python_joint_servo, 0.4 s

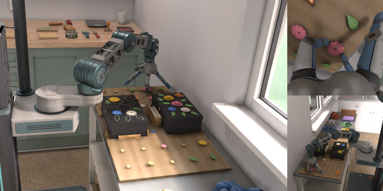R joints 9 -54 63 49 0 68 -28, 598 351 40, 0 0 -100, 30 96 0, 59, tips 0 -39 157, 124 0 138, 0 39 158, -124 0 138. Torso joints 535. Base. Camera 45 -1431 837, 26 87 -42, 96 -25 7
arm.servo_j([0.150, -0.938, 1.096, 0.855, -0.003, 1.187, -0.480])
arm.gripper.move(0.059)
arm.move_thumb(0.000, -0.039, 0.157)
arm.move_index(0.124, 0.000, 0.138)
arm.move_middle(0.000, 0.039, 0.158)
arm.move_ring(-0.124, 0.000, 0.138)
torso.move(0.535)
base.move(0.000, 0.000, 0.000)

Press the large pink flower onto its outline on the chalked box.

arm.servo_j([0.149, -0.937, 1.096, 0.854, -0.004, 1.188, -0.480])
arm.gripper.move(0.043)
arm.move_thumb(0.000, -0.030, 0.157)
arm.move_middle(0.000, 0.030, 0.158)
